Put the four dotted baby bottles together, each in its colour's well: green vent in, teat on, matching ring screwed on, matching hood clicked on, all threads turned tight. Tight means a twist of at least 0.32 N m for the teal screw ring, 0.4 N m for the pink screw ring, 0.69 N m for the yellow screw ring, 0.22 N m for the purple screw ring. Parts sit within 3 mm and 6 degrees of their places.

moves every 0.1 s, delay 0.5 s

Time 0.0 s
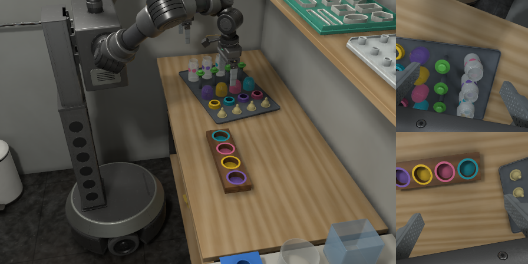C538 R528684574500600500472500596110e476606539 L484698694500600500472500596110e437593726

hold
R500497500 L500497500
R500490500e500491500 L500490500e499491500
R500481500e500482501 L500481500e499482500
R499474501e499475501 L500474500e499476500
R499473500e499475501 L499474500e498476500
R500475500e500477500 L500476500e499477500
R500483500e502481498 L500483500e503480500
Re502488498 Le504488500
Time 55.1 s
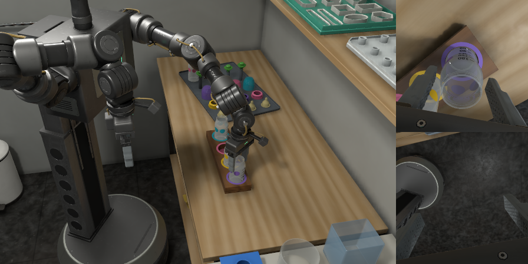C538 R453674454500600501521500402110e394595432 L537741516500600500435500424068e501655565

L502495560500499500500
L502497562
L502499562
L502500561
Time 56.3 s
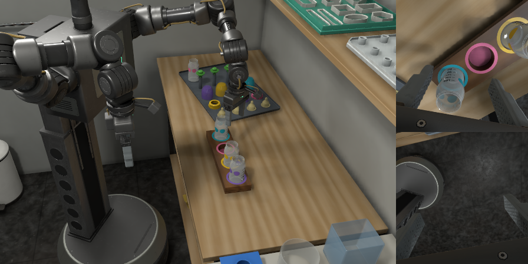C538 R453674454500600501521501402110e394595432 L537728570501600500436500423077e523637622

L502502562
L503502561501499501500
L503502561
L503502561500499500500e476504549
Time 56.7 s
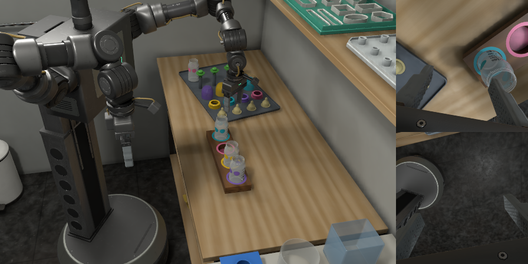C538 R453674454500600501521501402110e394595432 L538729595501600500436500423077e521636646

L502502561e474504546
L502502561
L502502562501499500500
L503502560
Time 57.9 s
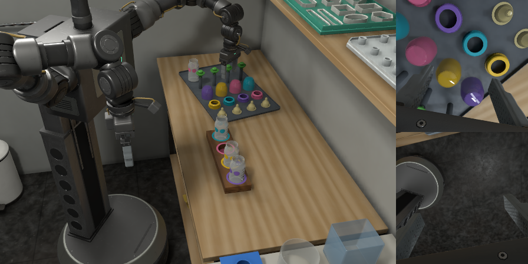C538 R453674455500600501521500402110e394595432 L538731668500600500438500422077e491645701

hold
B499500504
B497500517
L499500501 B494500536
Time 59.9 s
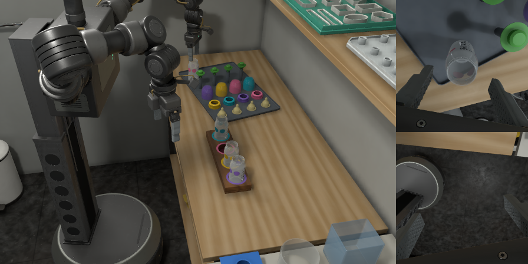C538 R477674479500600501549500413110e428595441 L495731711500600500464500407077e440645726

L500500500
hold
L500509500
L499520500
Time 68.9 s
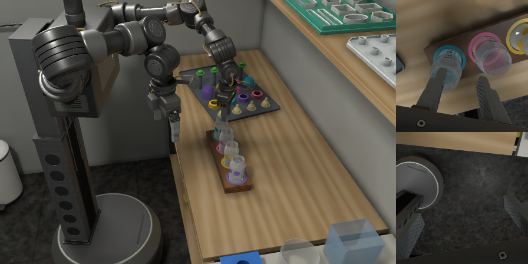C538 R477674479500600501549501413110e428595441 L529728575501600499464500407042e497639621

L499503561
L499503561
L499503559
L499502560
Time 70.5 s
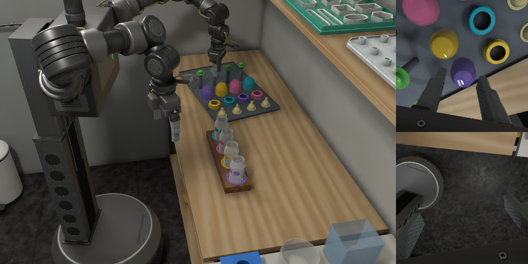C538 R477674479500600501549500413110e428595441 L524732671500600500464500407042e477638698

L500500513
hold
hold
hold
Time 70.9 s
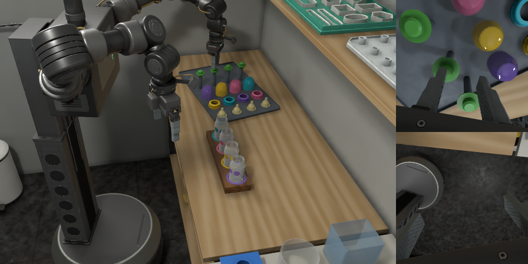C538 R477674479500600501549500413110e428595441 L522733692500600500464499407042e469640707

L500509499
L500519499e502516501
L500522500
L500518500
L501510500
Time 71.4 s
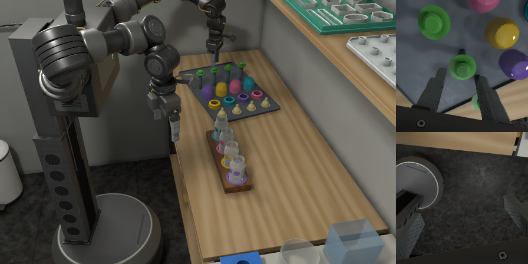C538 R477674479500600501549500413110e428595441 L522733697500600500464500407042e467640709

hold
hold
L499499500500500500476
hold
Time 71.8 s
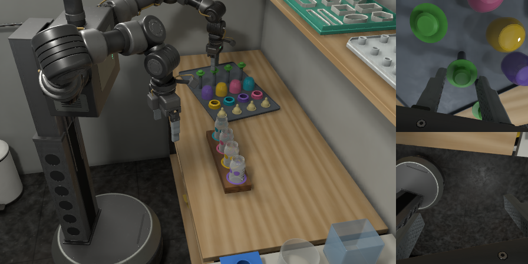C538 R477674479500600501549500413110e428595441 L522740697500600500464500407042e468644709

hold
L500500500
hold
hold
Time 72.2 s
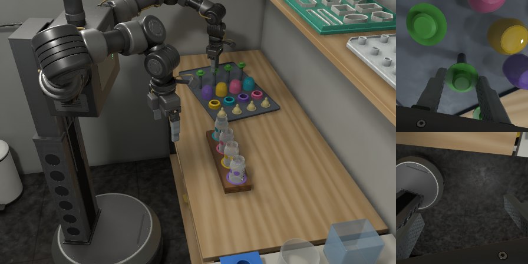C538 R477674479500600501549500413110e428595441 L522742696500600500464500407042e469646708

hold
hold
hold
L500500500500500500495
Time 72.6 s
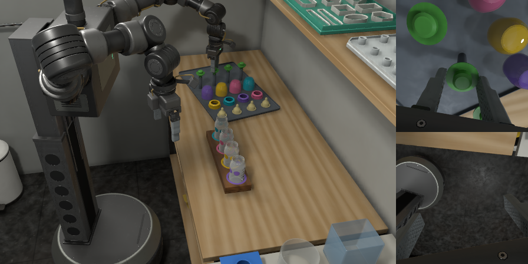C538 R477674479500600501549500413110e428595441 L522742697500600500464500407035e468646709

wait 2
L500489500
L500477500
L500462500
L499455500
L499453500
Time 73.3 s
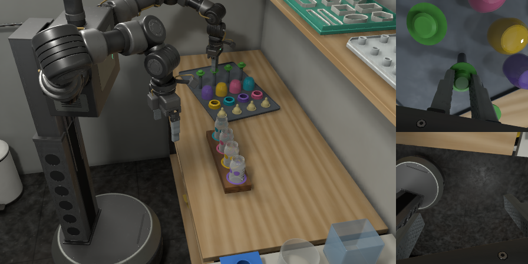C538 R477674479500600501549500413110e428595441 L522742697500600500464500407022e468646708

L500459499
L500471493
L500481484e502487494
L500489470500499500500e506484489
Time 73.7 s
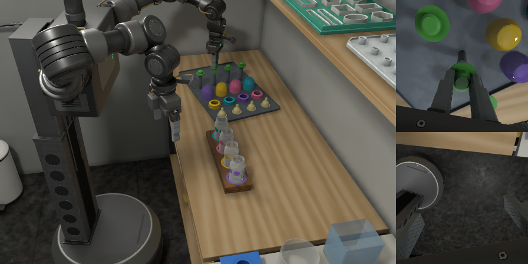C538 R477674479500600501549500413110e428595441 L522734697500600500464500407021e467642709

L500491458e511485484
L499493448e514488481
L499494443
L499494442
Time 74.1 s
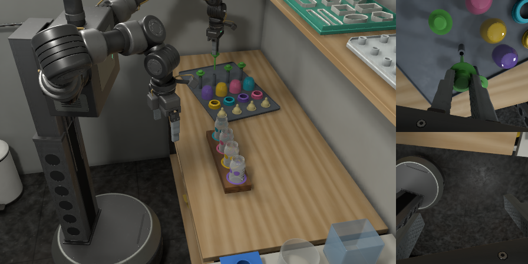C538 R477674479500600501549500413110e428595441 L522717696500600500464500407021e465634709

L500495442499499500500e519489471
L499495442e519485467
L499495442e519487465
L499494442500499500500
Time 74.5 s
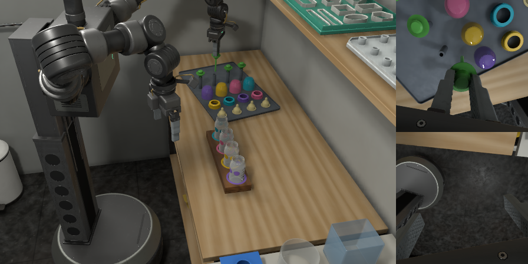C538 R477674479500600501549500413110e428595441 L523714681500600500465500406021e469629704

L499495442
L500495443
L500496443
L499496442499499500500
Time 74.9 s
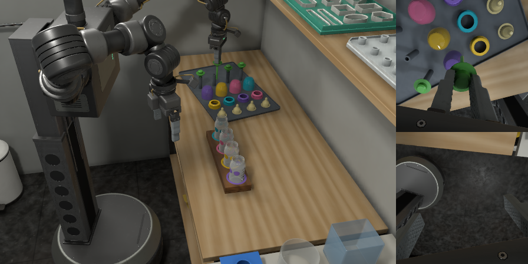C538 R477674479500600500549500413110e428595441 L523712658500600500466500406021e477624693

L499496442e513496454
L499496442500499500500e510495451
L499496443e506490447
L499497442500499500500e504492446
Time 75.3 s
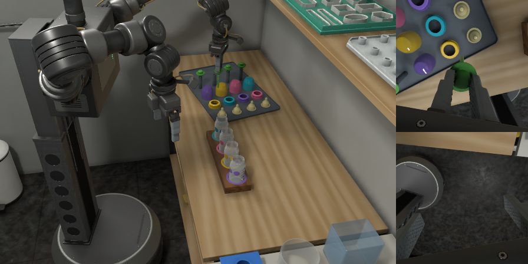C538 R477674479500600501549500413110e428595441 L524710635500600500467500406021e485622678

L500497444e502496448
L499499448e501502452
L499501455
L500504468
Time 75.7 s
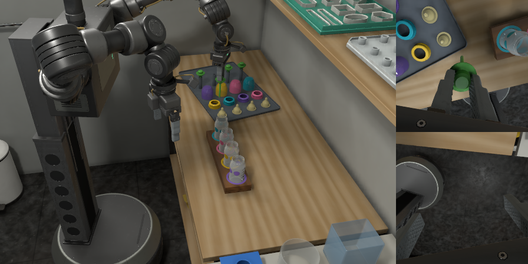C538 R477674479500600500549500413110e428595441 L525708612500600500468500405021e491621660

L500506482
L500505493
L500502498
hold
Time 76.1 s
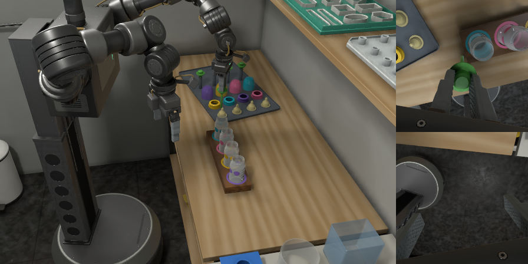C538 R477674479500600501549500413110e428595441 L525707589500600500468500405021e493619639

hold
hold
L500511500
L501524500
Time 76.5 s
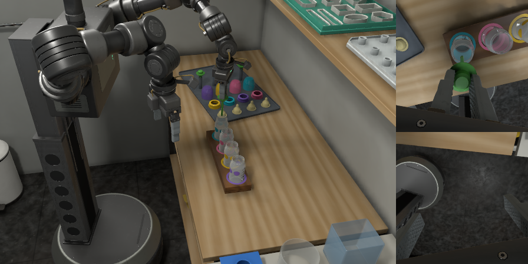C538 R477674479500600501549500413110e428595441 L526709580500600500469500405021e493621630

L500538500
L501543500
L500540500
L500533500
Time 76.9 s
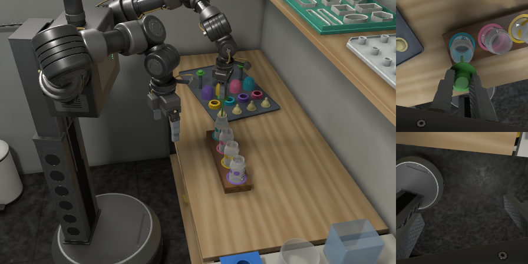C538 R477674479500600501549500413110e428595441 L526709580500600500468500405021e493621630

L499524500
L499518501
L500510501
L500504500500500500513
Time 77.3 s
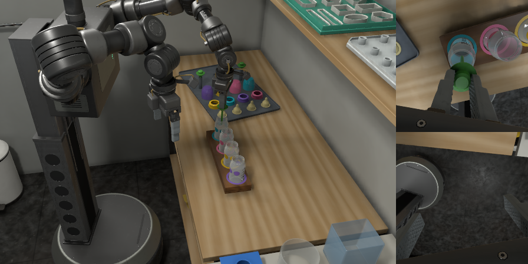C538 R477674479500600501549500413110e428595441 L526722580500600500468500405021e496630629

hold
L500499500
hold
hold
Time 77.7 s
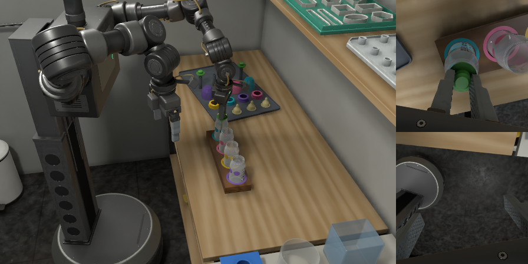C538 R477674479500600501549500413110e428595441 L526733580500600500468500405021e498637628

hold
L500490501500500500508
L499480503
L498476510
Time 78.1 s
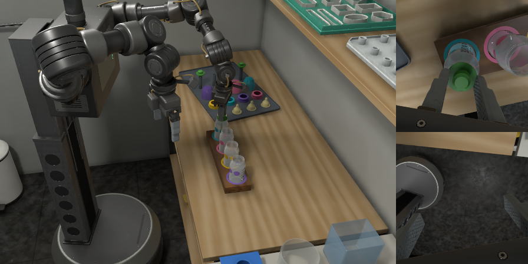C538 R477674479500600501549500413110e428595441 L526734580500600500468500405034e498638628

L496483520
L495490535e500487535
L493496548e499489547
L491499556e497492554
L490502558e495496555
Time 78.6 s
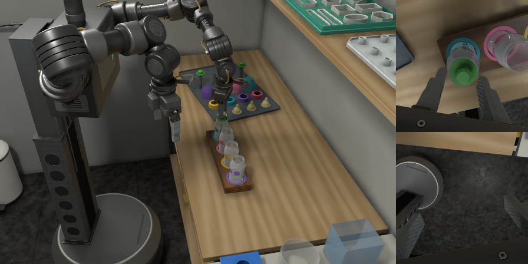C538 R477674479500600501549500413110e428595441 L526729580500600500468500405042e497635629

L490503558e492497555
L491503559e489498554
L491504558e486499553
L491505559
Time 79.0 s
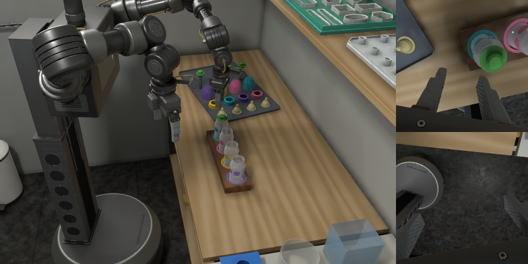C538 R477674479500600501549501413110e428595441 L522725598500600500468500405042e496630647

L491505558
L490505558
L490505557
L490506557e474512548
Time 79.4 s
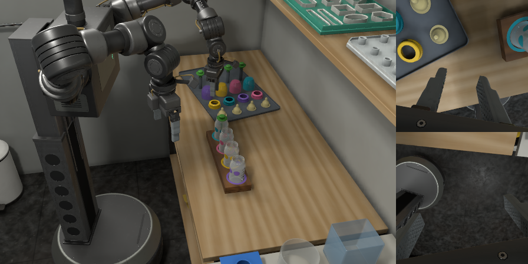C538 R477674479500600501549500413110e428595441 L518726618500600500468500405042e493629664

L491506557e472514546
L491506559e469512544
L491506559500501500500e468508539
L491506557e468508535
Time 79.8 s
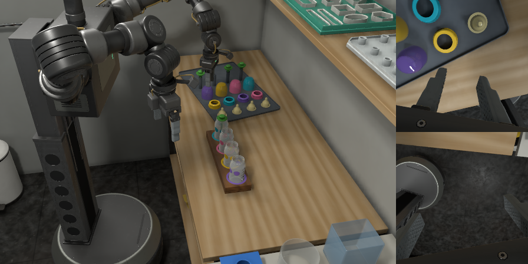C538 R477674479500600501549500413110e428595441 L514728641500600500468500405042e485630684

L492505554e470506529
L492505549e472507525
L494504536e479511519
L496503525e485512514
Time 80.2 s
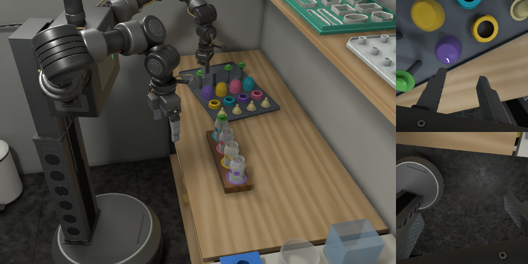C538 R477674479500600501549500413110e428595441 L508731667500600499468499405042e469635706

L499501512e493508507
hold
hold
hold
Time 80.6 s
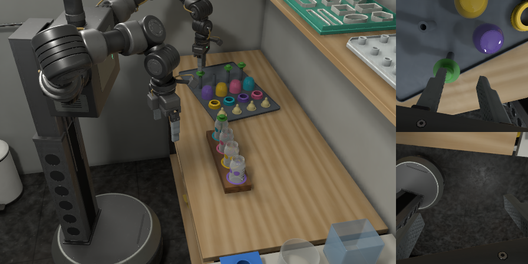C538 R477674479500600501549500413110e428595441 L505733685500600499467499405042e460637714

hold
L499510500
L500519500
L500522500
